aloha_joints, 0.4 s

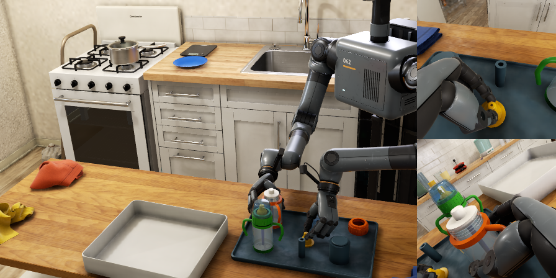R joints 16 7 -36 88 14 -25 75, 615 95 62, 16 90 -41, 98 -18 1, 54, tips 18 11 124, 27 81 125, 6 82 125, -15 77 121. L joints 36 61 -47 104 -153 78 -47, 592 246 39, 44 -26 -86, -32 -94 12, 3, tips 16 -30 123, 24 -56 125, 6 -44 74, -13 -40 66. Torso joints 689. Base. Camera 1520 1247 1021, -47 -77 -43, -84 54 -7
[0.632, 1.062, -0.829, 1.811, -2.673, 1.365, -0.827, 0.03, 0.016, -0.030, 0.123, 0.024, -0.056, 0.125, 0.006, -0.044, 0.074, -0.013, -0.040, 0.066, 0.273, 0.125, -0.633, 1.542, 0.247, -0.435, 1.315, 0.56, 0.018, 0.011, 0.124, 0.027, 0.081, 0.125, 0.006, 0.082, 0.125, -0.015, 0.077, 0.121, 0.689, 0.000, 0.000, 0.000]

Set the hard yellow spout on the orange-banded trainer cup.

[0.634, 1.065, -0.827, 1.814, -2.670, 1.368, -0.828, 0.00, 0.018, -0.042, 0.121, 0.023, -0.045, 0.121, 0.006, -0.044, 0.069, -0.013, -0.040, 0.061, 0.274, 0.125, -0.633, 1.542, 0.248, -0.436, 1.315, 0.41, 0.018, 0.023, 0.122, 0.027, 0.074, 0.124, 0.006, 0.077, 0.124, -0.015, 0.074, 0.120, 0.689, 0.000, 0.000, 0.000]
